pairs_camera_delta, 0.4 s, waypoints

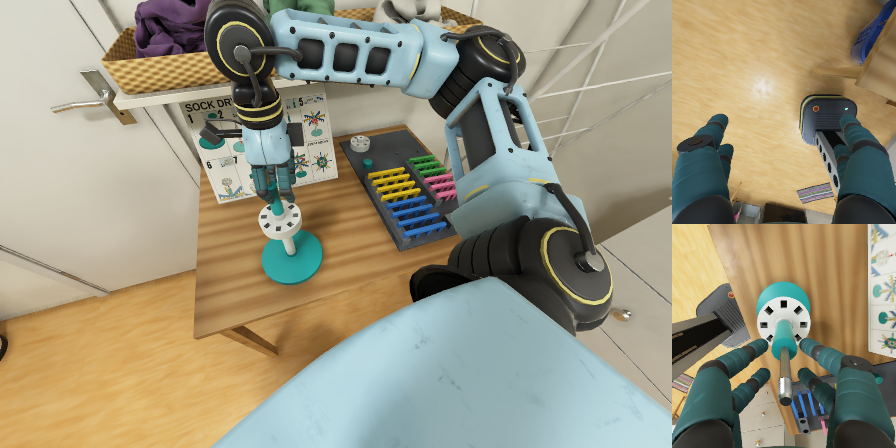R -103 -68 418, -1 58 81, -6 -81 58, 32, tips 18 -24 131, 19 24 131, -19 23 131, -19 -23 131. L -483 251 231, 0 59 81, 79 -50 36, 112, tips 19 66 131, 19 -66 131, -19 -66 131, -19 66 131. Base. Head -38 54. Camera 572, 0 -59 -81

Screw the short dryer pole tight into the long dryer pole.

R: position x=-8 y=-11 z=+9 rotation rx=-0.1 ry=-29.8 rz=-41.3 grip=-1 thumb thumb_x=+0 thumb_y=+0 thumb_z=+0 index index_x=+0 index_y=+1 index_z=+0 middle middle_x=+0 middle_y=+0 middle_z=+0 ring ring_x=+0 ring_y=+0 ring_z=+0 | L: position x=+0 y=+0 z=+0 rotation rx=+0.0 ry=-0.1 rz=+0.0 | base forward=+0 left=+0 turn_left=+0.0 | head pan=+0.5 tilt=-0.1
